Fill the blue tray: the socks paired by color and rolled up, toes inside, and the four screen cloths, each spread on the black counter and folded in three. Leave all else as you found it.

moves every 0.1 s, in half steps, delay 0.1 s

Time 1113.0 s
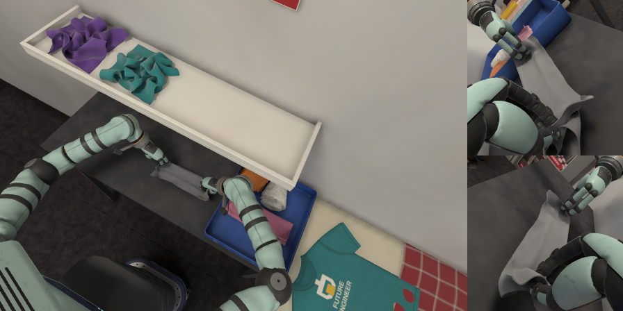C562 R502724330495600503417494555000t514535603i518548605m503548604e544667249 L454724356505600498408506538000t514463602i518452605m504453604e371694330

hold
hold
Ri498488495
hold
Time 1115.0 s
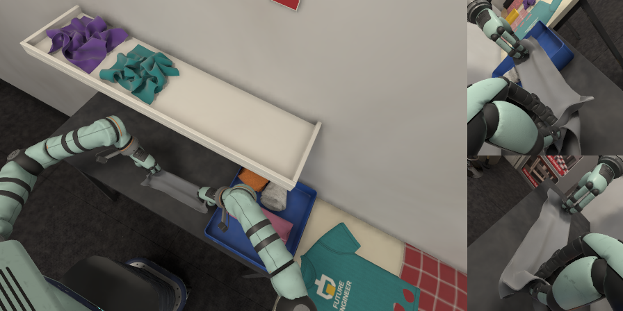C562 R501704313497600502417496555000t513535603i516548605m503548604e552652235 L452704339503600499407503538000t514463602i518453605m504453604e364686333

B500497500
B499488500
B498474500
B497460501
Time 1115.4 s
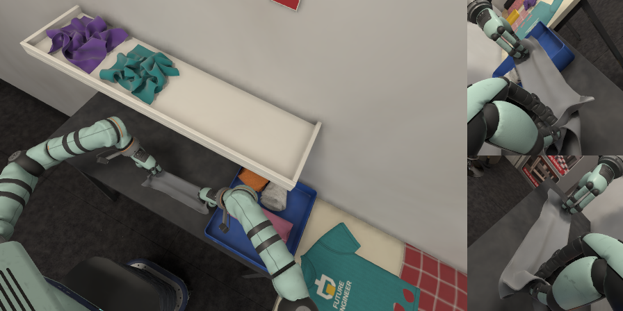C562 R504704311498600501416497555000t513535603i516548605m503548604e557653232 L455704337504600498407504538000t514463602i518453605m504453604e369686330

B497450501
B496444500
B496442500
B496445500
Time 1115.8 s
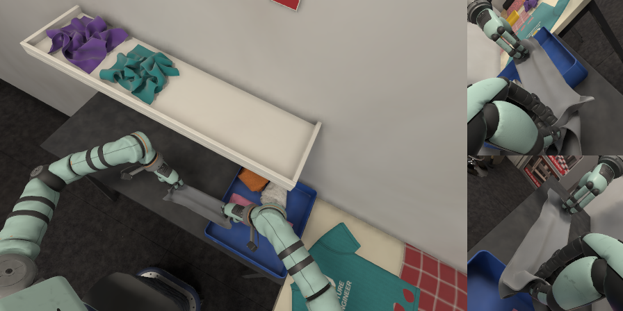C562 R526704297497600502416496555000t513535603i516548605m503548604e577653220 L477703323503600499407503538000t514463602i518453605m504453604e389686317

B496453500
B497463500
B499476500
hold
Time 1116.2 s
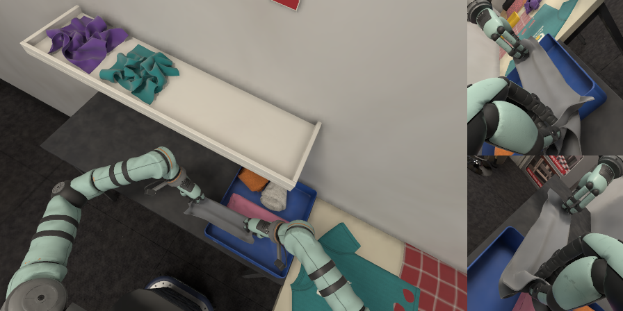C562 R540704289496600502416496555000t513535603i516548605m503548604e589653212 L491703314503600499407503537000t514463602i518453605m504453604e401686310

hold
B500499500
B500498501
B499497500
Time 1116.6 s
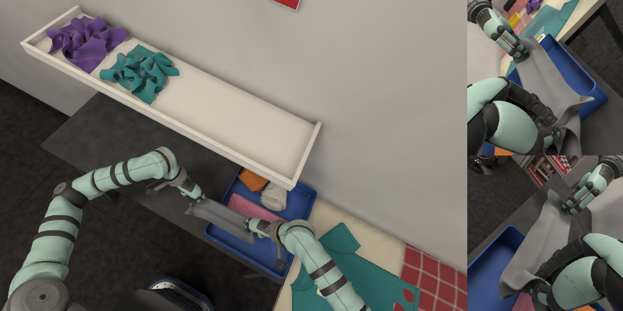C562 R539704289497600502416497555000t513535603i516548605m503548604e591652211 L490704315504600499407504537000t514463602i518453605m504453604e403686308

B499496500
B500495500
B500494500
B500494500
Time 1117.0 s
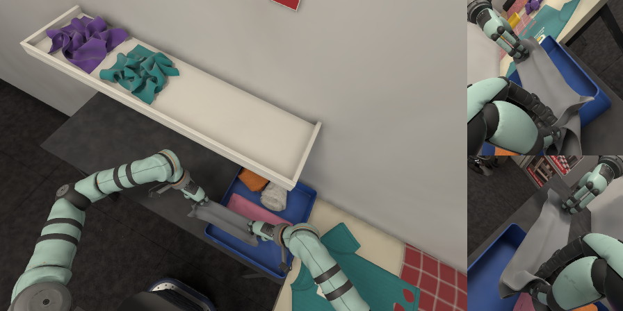C562 R542704287497600502416496555000t513535603i516548605m503548604e593653210 L493703313503600499407503537000t514463602i518453605m504453604e405686307

B499493500
B499492500
B499492500
B500491500
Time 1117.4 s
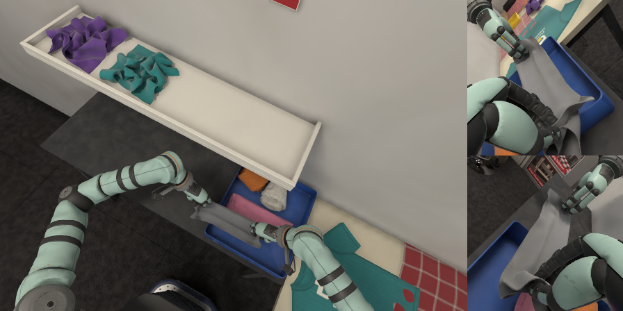C562 R545704285497600502416496555000t513535603i516548605m503548604e596652208 L496704311503600499407503537000t514463602i518453605m504453604e408686305

B500490500
B499490500
B499490500
B499490501
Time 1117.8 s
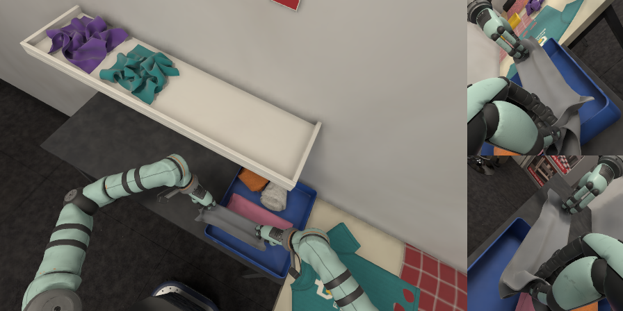C562 R549704283497600502416496555000t513535603i516548605m503548604e600653205 L500704309503600499407503537000t514463602i518453605m504453604e412686303

B499490501
B499489500
B500489500
B500490500
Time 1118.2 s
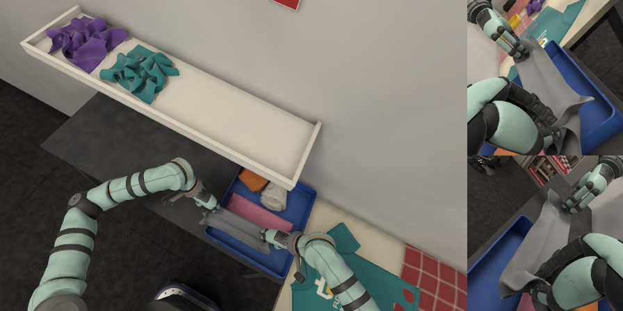C562 R553704281497600502416496555000t513535603i516548605m503548604e604653203 L503704307503600499407503537000t514463602i518453605m504453604e416686300

B499490500
B499490500
B499490500
B499490500
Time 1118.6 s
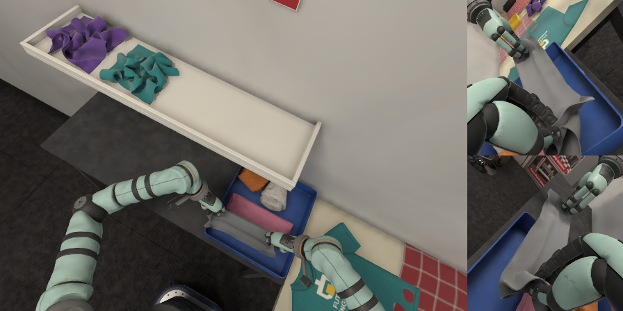C562 R556704279497600502416496555000t513535603i516548605m503548604e607653201 L507704305503600499407503537000t514463602i518453605m504453604e418686299

B500491500
B500492500
B499493500
B499493500
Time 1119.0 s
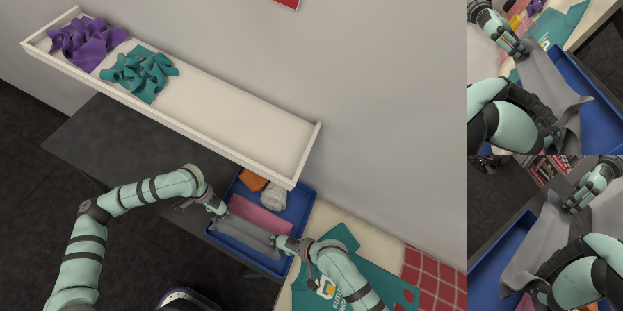C562 R560704277497600502416496555000t513535603i516548605m503548604e611653199 L511704302503600499407503537000t514463602i518453605m504453604e423686296

B500494500
B500494500
B499495500
B500496500
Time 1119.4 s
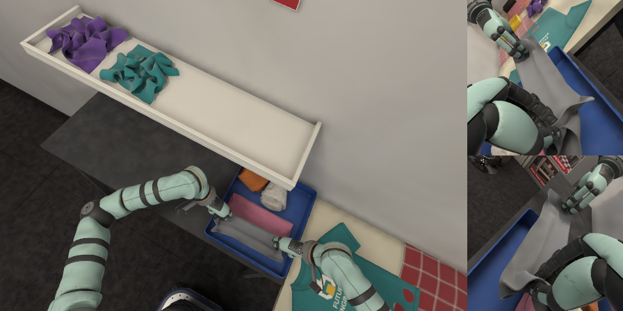C562 R562704275497600502416496555000t513535603i516548605m503548604e613653197 L513704301503600499407503537000t514463602i518453605m504453604e425686295

hold
B500498500
hold
hold
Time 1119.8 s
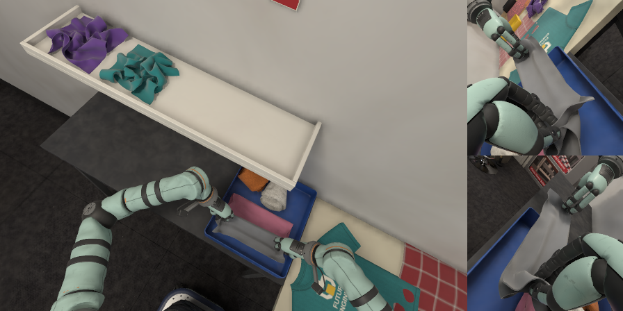C562 R563704275497600502416496555000t513535603i516548605m503548604e614653197 L513704301503600499407503537000t514463602i518453605m504453604e425686294

hold
hold
hold
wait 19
R503512495 L505512496
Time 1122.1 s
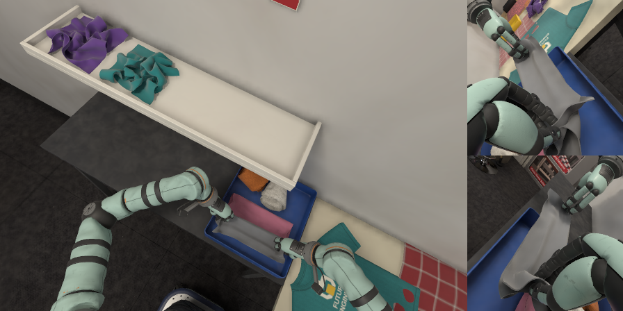C562 R563704275497600502416496555000t513535603i516548605m503548604e614653197 L513704301503600499407503537000t514463602i518453605m504453604e426686294

R509528489 L510528494
R511534488 L513534494500502500500
R511534488 L513534494
R511534488 L510534494
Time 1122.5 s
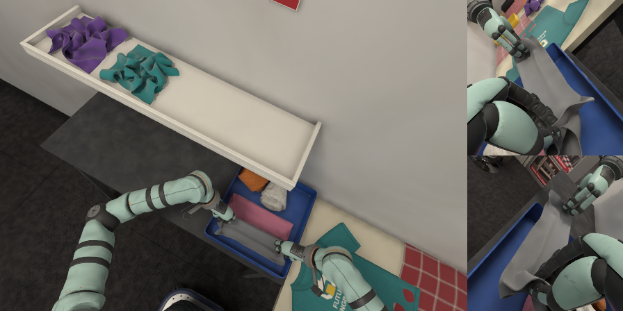C562 R565711273497600502416496555000t513535603i516548605m503548604e615657195 L516711300503600499408503538000t514463602i518453605m504453604e428690293

R509532489500498500500 L510534494
R505532493 L505532496
R502534496 L500534497
R499534498 L499534498
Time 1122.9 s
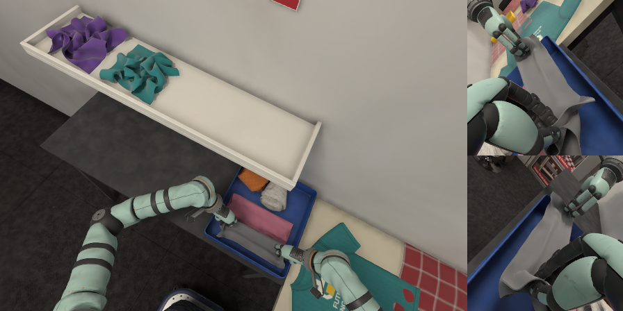C562 R567719272496600502416496554000t513535603i516548605m503548604e615661194 L518719299503600499408503538000t514463602i518452605m504452604e429695290

R499536498 L499534498
R499534498 L499534498
R497532497 L499534498
R500526497 L497528500
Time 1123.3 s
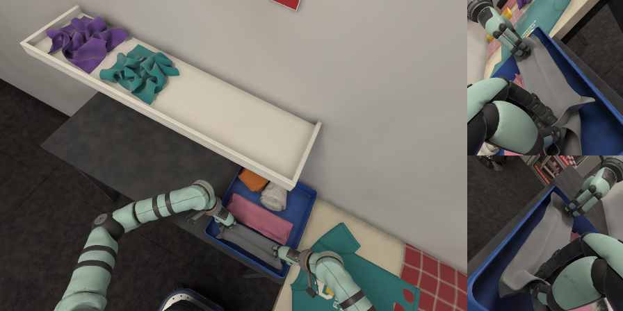C562 R566727272497600502416496554000t513535603i516548605m503548604e614666195 L518728299503600499408503538000t514463602i518453605m504452604e429699288

R500522497 L497520500
R499518498 L497518497e507518489
R499518498 L497518497
R500518497e497506505 L497518500
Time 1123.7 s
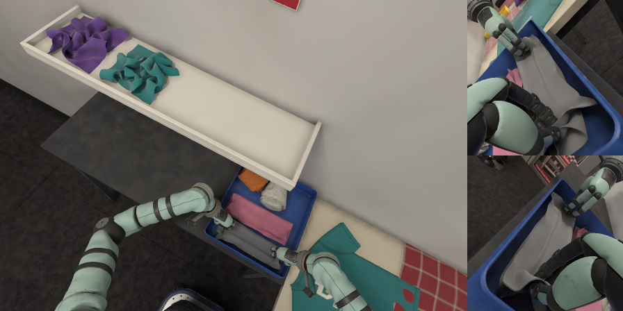C562 R567733272496600502416496554000t513535603i516548605m503548604e614669195 L518733299503600499408503538000t514463602i518453605m504452604e429703286

R500516497 L497516500
R499508498 L499508498
hold
hold
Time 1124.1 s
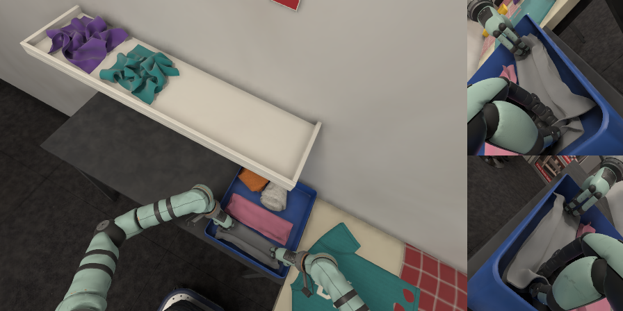C562 R567735272497600502416496554000t513535603i516548605m503548604e613670195 L518735299503600499408503538000t514463602i518453605m504453603e429704285

R500498497 L497498500m500503499
R500500497t501508497i501492497m500497499 L497500500t500492497i499508497m500501500
R500502497t500498500i501499499m500501500 L497502500t499503500i499500499m500497501
R500502497t499492501i501503500m500504500 L497502500t499508502i500497500m500496501
Rt499488502i500507501m500508501 L496500498t499514502i500492500m500492501
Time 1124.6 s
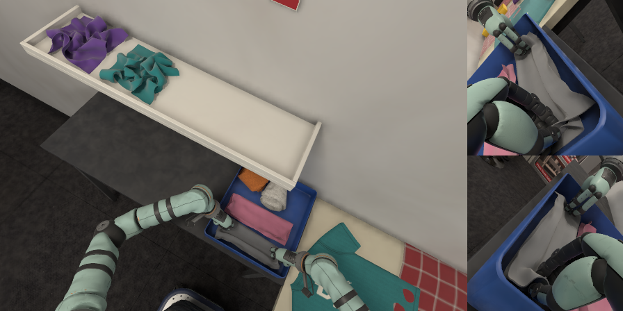C562 R567736271497600502416496554001t514534603i518548605m503548605e613670195 L517736300503600499408503538000t514465603i518452605m503452604e429704284

Rt499488502i500508501m500508501 Lt499513502i500492501m500493501
R499496498t500493501i500505501m500504501 L497496500t500507501i500495501m500496501
Rt500496500m500501500 Lt500502500
hold
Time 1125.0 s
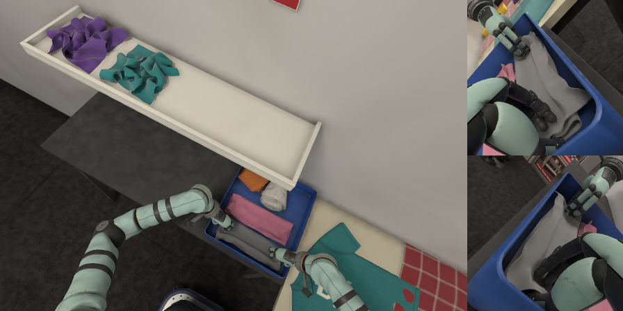C562 R567736271497600502416496554020t512523605i518556606m503556606e613670195 L517736300503600499408503538019t513477605i518445606m503445605e428704284

Rt500497500i500501500m500501500 Lt500501500i500499500m500498500
Rt500496500i500502500m500502500 Lt500503500i500498500
R500496497t500496500 L499496498
Rt500496500
Rt500495500i500502500m500502500 Lt500504500i500498500m500498500
Rt500493500m500503500 L497494500t499506500i500497500m500497500
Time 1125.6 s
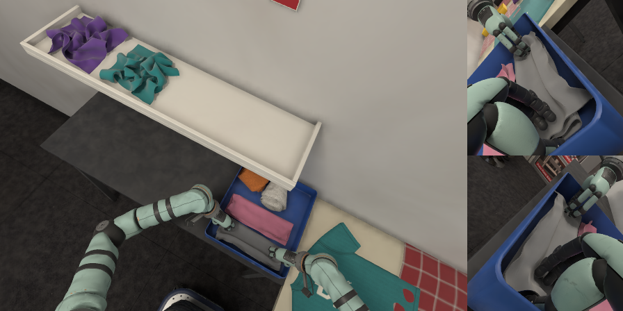C562 R567736271497600502416496554023t513521604i518558606m503557605e613670195 L517736300503600499408503538022t513477604i518443606m503443605e429704284

R500494497 Lt499507500
Lt499507500
Rt500494500 Lt499507500
hold
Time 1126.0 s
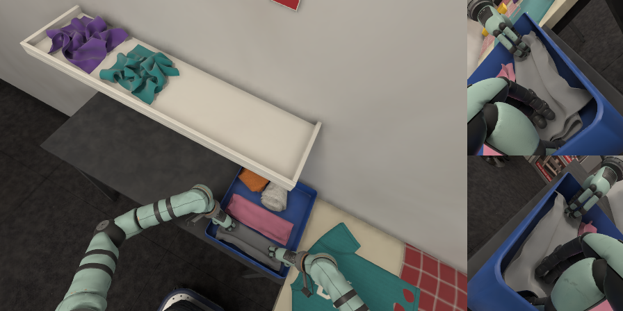C562 R567736271497600501416497554027t513519604i518559606m503560605e613670195 L517736300503600499408503538027t513480604i518440606m503440605e429704284

R502494496t500493500i500501500m500501500 L494494500t499507500m500499500
R502484496 L494484500
R500472497t500493500i500502500 L496472501t500508500i500499500m500499500
R500468497 L496468501
R502464499501502502500t500494500m500501500 L497466500t500507500i500498500m500499500
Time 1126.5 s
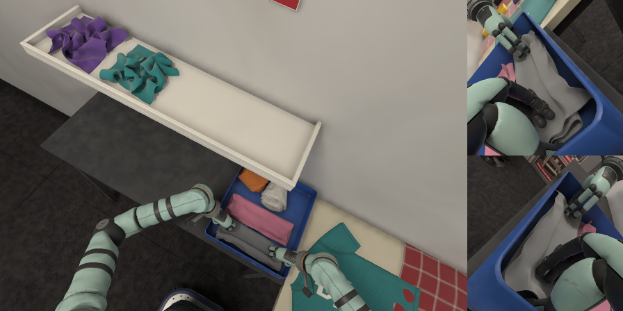C562 R567733272497600501416497554031t513517604i518560606m503561605e614668195 L517733300503600499408503538030t512482604i518440606m503439606e429702285

R501452502501508502500 L497452500499494498500
R498440504500512500500t500494500i500501500 L500438500499488498500m500499500
R494434505500514500500t499500500 L502434499499486498500t500499500
R494438505501514502500t500504500 L502440499499486498500t500496500
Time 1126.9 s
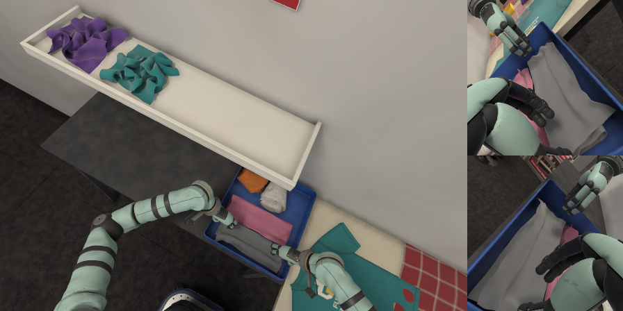C562 R567724272498600502419497558037t513512605i518561606m503562606e615663194 L517724300503600499406503534037t512488604i518438606m503438606e428698289

R497462503501510502500 L500462500500490500500
R498486501 Lt500497500
Rt500502500
hold
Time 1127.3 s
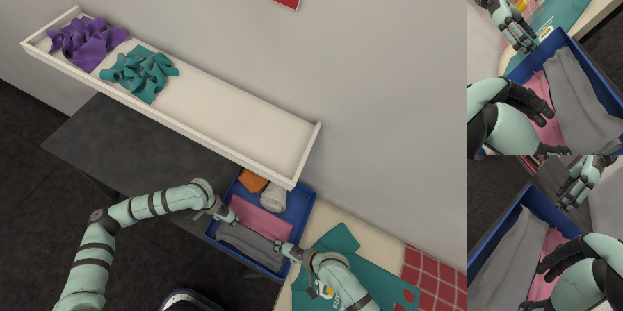C562 R566716273497600502423496564034t513515605i518562606m503562606e615658194 L518716300503600499404503527034t513485605i518438606m503438606e427693291

Lt500499500
R495478497500504500500m500501500 L498478494500496500500t501500500m500499500
R486446496500514500500 L495446491500488500500t500500499e499480511
R482424497500522500500t500499500i500501500m500502500 L494424490502484499500t500501500i500499500
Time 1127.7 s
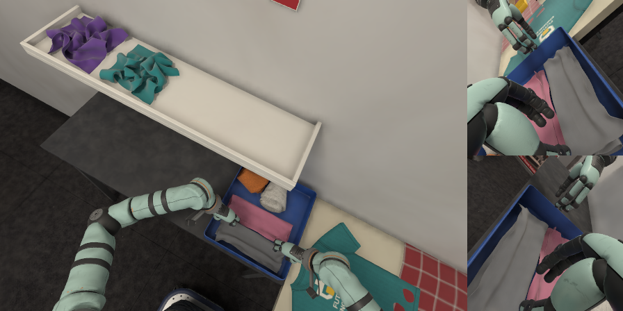C562 R566714273497600502424496565033t513516605i518562606m503562606e615657193 L518714300503600499403503526033t513484605i518438606m503438606e427692291

R481418495500522500500e496442498 L493418488500482500500m500499500
R481418495500522500500i500502500 L493418488500482500500i500498500m500499500
R482420497500524500500t500499500 L493420488499482498500t500501500
R482420497500522500500t500498500m500501500 L494420490499482498500t500501500m500499500
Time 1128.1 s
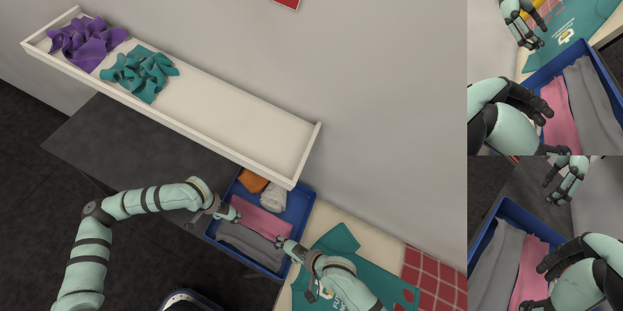C562 R562695273498600503438496578035t513516605i518563606m503564606e615642191 L516695297503600500401503511036t513485604i518437606m503437606e425679296

R482418497500522500500 L495418488500482500500
R483418496500520500500t500499500 L495418488500486500500
R487416497500514500500 L495414491499490498500e509446511
R490414498501510502500 L495412494500492497500
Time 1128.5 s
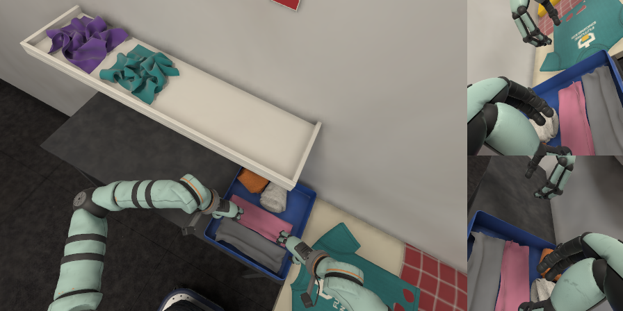C562 R558678272498600504451496587038t513514605i518564606m503565606e612632190 L516678295504600500400504499037t513486604i518436606m503436606e426666299

R492412496501508502500 L496414495500494497500
R493412495503508500500 L496414493500494497500
R491414495503510500500 L496412493500494497500
R491414495501510502500 L496414493499494498500
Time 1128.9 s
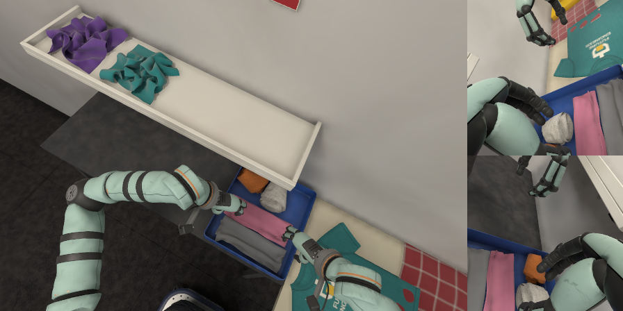C562 R557661272498600505456495590038t513514605i518564606m503565606e610626189 L515661294506600501400506494037t513486604i518436606m503436606e427656300

R492412496501508502500 L495414494500492497500
R496416501503506500500e481464503 L499416498e517452496
R501422507503506500500 L502420506e526460497
R503426513 L507426512
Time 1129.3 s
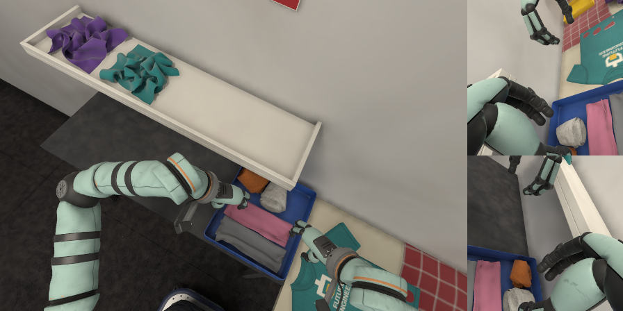C562 R556642272497600506462493592038t513514605i518564606m503565606e607618189 L515643294507600501401507489037t513486604i518436606m503436606e429643300

R506428516503502500500 L507428515500500497500
R507428515503502500500 L507428515
R506426513503504500500 L506426513
R509436524 L511436522
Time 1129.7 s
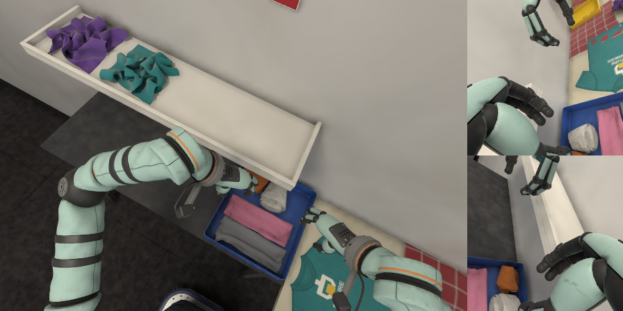C562 R557625276497600508464492593038t513514605i518564606m503565606e601611193 L517625298508600500401508490037t513486604i518436606m503436606e437630297

R519452539502504499500 L521454537502502499500
R528466552500506500500 L528466552502504499500
R530472558500506500500 L532472560502504499500
R522478544502504499500 L523480546
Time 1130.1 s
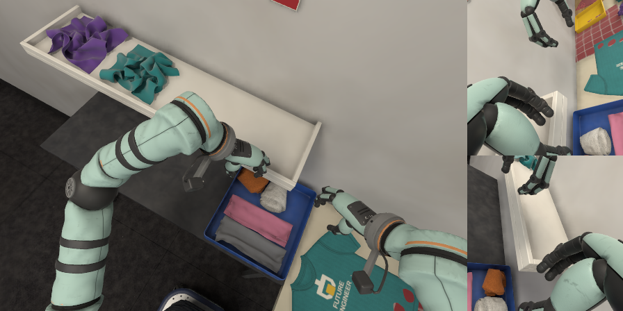C562 R561616284496600508467492594038t513514605i518564606m503565606e596609200 L521616305508600500401508491037t513486604i518436606m503436606e444625295

R510488518 L510488518
L499494498
L496496493502500499500
hold
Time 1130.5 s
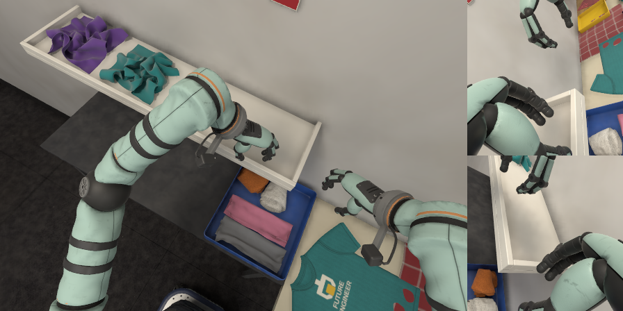C562 R565613290497600508469492595038t513514605i518564606m503565606e593608205 L524613312508600500401508492037t513486604i518436606m503436606e449623294

B500502500
B500508500
B501516500
B501525500
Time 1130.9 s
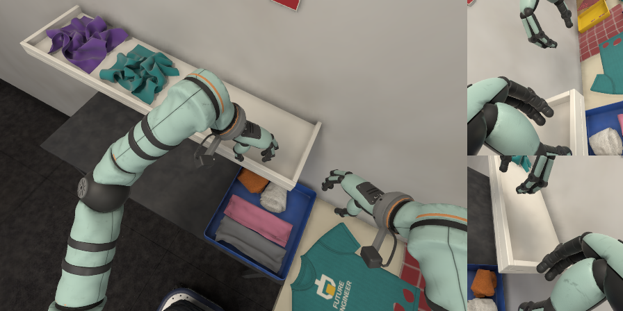C562 R564613290497600508469491595038t513514605i518564606m503565606e592608205 L524613312508600501401508492037t513486604i518436606m503436606e448623295

B501533500
B501541501
B501548501
B502553500
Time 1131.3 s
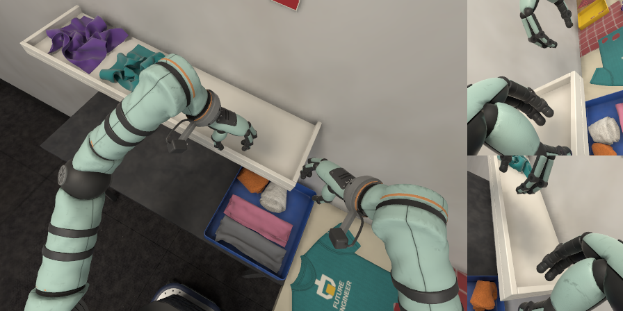C562 R551613298497600508469491595038t513514605i518564606m503565606e580608213 L511613319509600501401509492037t513486604i518436606m503436606e435623302

B502558500
B502563501
B502567501
B502568500
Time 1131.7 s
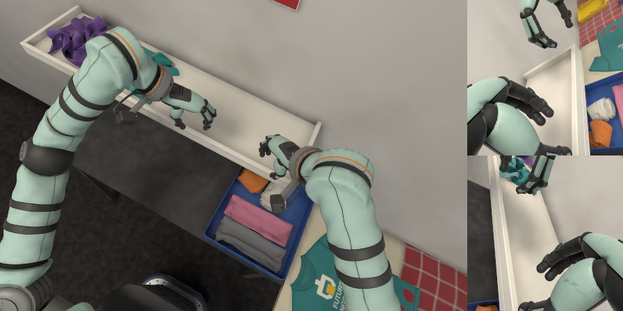C562 R526613312497600508468491594038t513514605i518564606m503565606e551608229 L486613333508600501401508492037t513486604i518436606m503436606e407623318

B502569500
B502569501
B502568501
B502566501
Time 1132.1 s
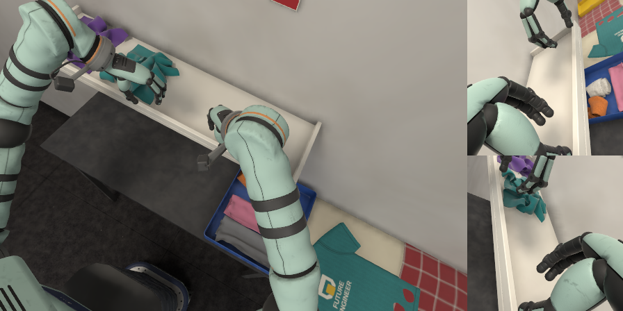C562 R498613327497600508468491594038t513514605i518564606m503565606e525608244 L458613348509600501401509492037t513486604i518436606m503436606e380623332

B502562501
B502557500
B502552500
B501546500
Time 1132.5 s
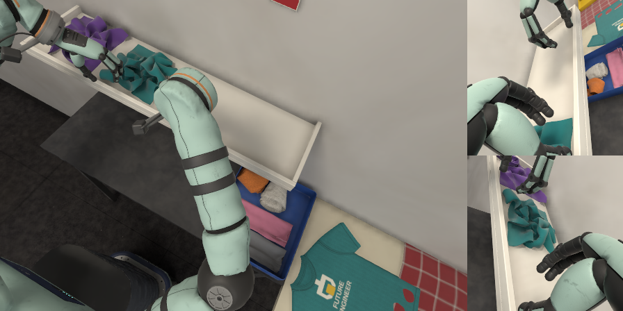C562 R474613341497600508468492594038t513514605i518564606m503565606e502608256 L434613362509600500401509492037t513486604i518436606m503436606e358623345

B501539501
B501532501
B501523500
B500515500
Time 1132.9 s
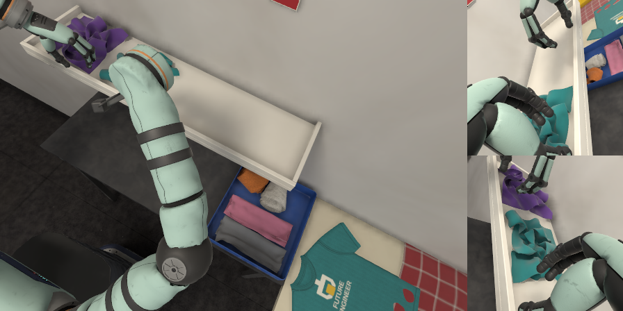C562 R461613348497600508468492594038t513514605i518564606m503565606e491608262 L420613369509600501401509492037t513486604i518436606m503436606e347623351

hold
hold
hold
hold
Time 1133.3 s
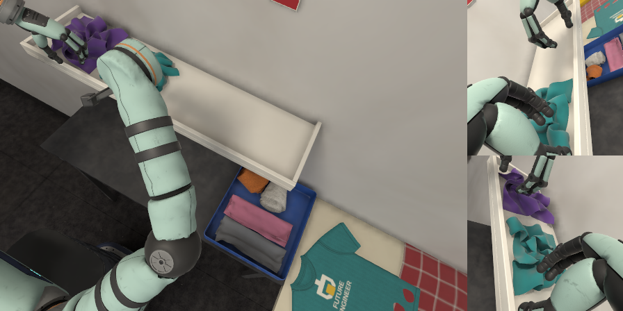C562 R458613350497600508468491594038t513514605i518564606m503565606e488608264 L417613371509600501401509492037t513486604i518436606m503436606e343623352

hold
hold
R496506514500488497500 L498504510503510500500t500499500i500501500m500501500
R499514527499478496500 L504510520506518500500t500497500i500502500m500502500
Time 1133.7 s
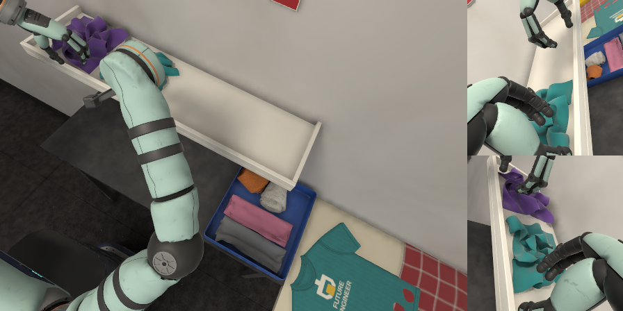C562 R458613349497600508468491594038t513514605i518564606m503565606e488608264 L418613371509600501401509492037t513486604i518436606m503436606e343623352

R500518534500474494500 L508514525508522501500t500495499i500504499m500502499
R500518534500474494500 L506514526508522501500t500498500m500503500
R497514534499474493500 L505512525508522501500t500497499i500504499m500502499
R496514532499474493500m500499500 L501512523508520501500t500493499i500506499m500503499
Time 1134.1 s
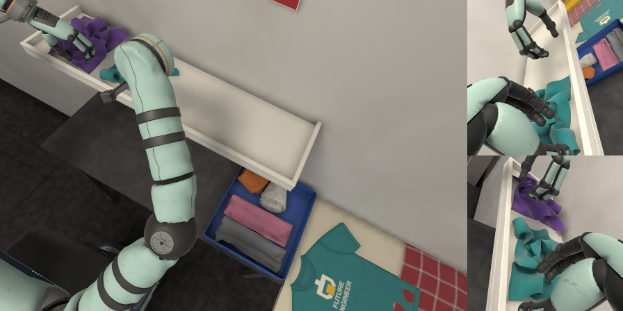C562 R459618358500600507449494586038t513514605i518564606m503565606e483613275 L419617377509600505401508510031t513482604i518440605m503438605e349625352

R496524527500478494500 L498516520508520501500t500500501i500499500m500501500
R497534524500480494500 L499520517507518502500t500495500i500502500m500502500
R498536523501482492500e481532537 L501522517506516500500t500501501i500499501m500501501
R500536521501484492500e480530538 L500520516506516500500t500496499i500502500m500501500
